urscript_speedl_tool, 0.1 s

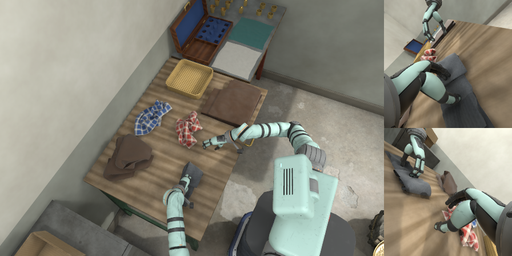R 29 1274 618, -38 93 -1, -93 -38 -2, 49, tips 13 9 104, 18 70 105, 4 70 105. L -93 1328 438, 3 99 13, -28 14 -95, 48, tips 12 -9 104, 18 -69 105, 4 -70 105. Base. Camera 2148, -4 86 50, 100 5 0

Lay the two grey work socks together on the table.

speedl(in_tool([0.000, 0.000, 0.000, 0.00, 0.00, 0.00]), a=5) # right
rq_move(100) # right
set_thumb([0.000, 0.000, 0.000]) # right
set_index([0.000, 0.000, 0.000]) # right
set_middle([0.000, 0.000, 0.000]) # right
speedl(in_tool([0.001, 0.110, -0.016, -0.01, -0.07, -0.36]), a=5) # left
rq_move(101) # left
set_thumb([0.000, 0.000, 0.000]) # left
set_index([0.000, 0.000, 0.000]) # left
set_middle([0.000, 0.000, 0.000]) # left
set_base([0.000, 0.000, 0.00])
